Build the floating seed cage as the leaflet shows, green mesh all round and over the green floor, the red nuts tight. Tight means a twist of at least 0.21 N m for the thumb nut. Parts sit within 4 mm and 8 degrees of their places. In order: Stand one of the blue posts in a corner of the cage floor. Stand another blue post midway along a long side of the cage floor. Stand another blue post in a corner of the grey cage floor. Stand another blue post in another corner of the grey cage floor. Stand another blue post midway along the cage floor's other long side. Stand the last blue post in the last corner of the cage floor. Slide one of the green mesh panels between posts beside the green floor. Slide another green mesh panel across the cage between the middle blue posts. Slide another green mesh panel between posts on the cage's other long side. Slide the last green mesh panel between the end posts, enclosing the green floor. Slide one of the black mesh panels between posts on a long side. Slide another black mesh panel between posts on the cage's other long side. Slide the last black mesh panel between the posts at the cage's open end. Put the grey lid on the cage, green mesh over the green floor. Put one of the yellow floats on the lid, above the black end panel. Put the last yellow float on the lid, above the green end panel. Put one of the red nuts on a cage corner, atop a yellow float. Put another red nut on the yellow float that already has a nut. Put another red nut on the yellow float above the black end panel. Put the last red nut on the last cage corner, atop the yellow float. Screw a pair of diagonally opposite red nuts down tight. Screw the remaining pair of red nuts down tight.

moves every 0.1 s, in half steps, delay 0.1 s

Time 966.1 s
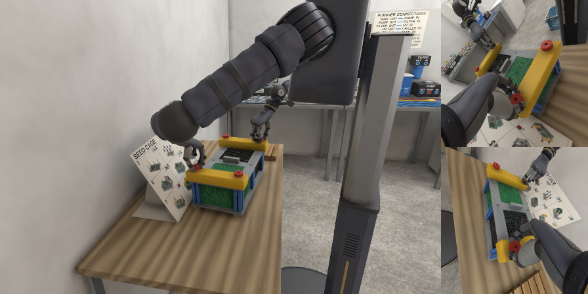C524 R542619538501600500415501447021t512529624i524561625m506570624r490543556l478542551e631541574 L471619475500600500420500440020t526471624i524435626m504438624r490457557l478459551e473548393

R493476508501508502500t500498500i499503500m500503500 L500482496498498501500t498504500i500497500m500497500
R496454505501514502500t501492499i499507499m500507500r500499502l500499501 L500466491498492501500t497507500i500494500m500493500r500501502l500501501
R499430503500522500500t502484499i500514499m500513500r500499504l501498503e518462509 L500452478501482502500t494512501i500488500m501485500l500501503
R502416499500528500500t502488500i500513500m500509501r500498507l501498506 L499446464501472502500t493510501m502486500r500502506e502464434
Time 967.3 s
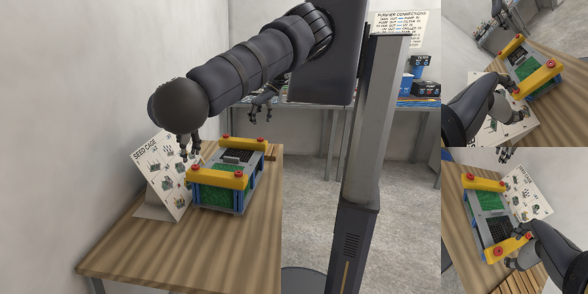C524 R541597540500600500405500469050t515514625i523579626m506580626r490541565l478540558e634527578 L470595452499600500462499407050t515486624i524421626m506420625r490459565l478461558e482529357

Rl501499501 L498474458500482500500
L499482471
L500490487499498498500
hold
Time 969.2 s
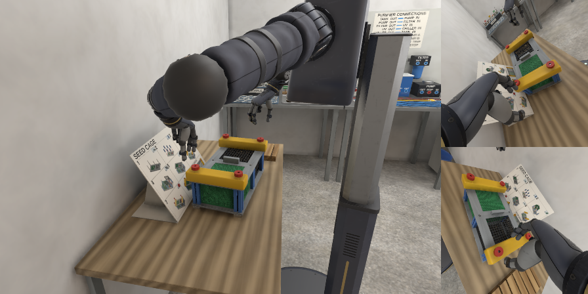C524 R541597539500600500405500469050t515514625i523579626m506580626r490541566l479539560e634527578 L470589442500600500476499403051t515486624i524421626m506420625r490459566l479461559e488521348

hold
hold
hold
hold
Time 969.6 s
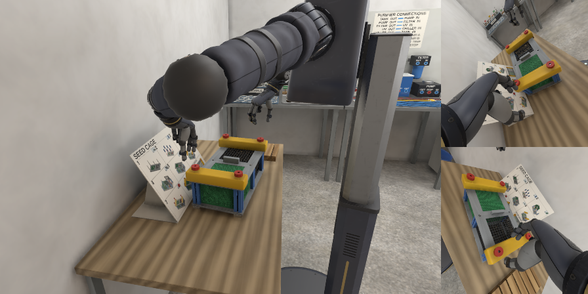C524 R541597539500600500405500469050t515514625i523579626m506580626r490541566l479539560e634527578 L470589442500600500476499403051t515486624i524421626m506420625r490459566l479461559e488521348

done
